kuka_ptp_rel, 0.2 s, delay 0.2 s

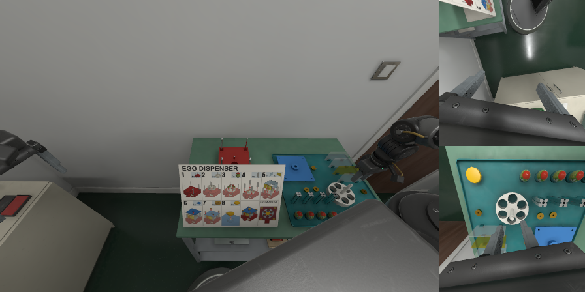R joints 81 96 -110 80 -62 5 84, 244 -740 163, 0 0 -100, 16 99 0, 36. L joints 139 39 -122 124 -70 31 -145, 430 279 461, 0 0 -100, -71 71 0, 110. Torso joints 918. Base. Camera 124 -31 774, 63 -26 -73, -38 -93 0

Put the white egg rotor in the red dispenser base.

R: PTP_REL {A1 -1.39, A2 -0.50, A3 -0.26, A4 -0.36, A5 1.55, A6 0.51, A7 -7.17}
L: PTP_REL {A1 0.04, A2 0.03, A3 0.02, A4 0.08, A5 0.00, A6 0.00, A7 0.05}
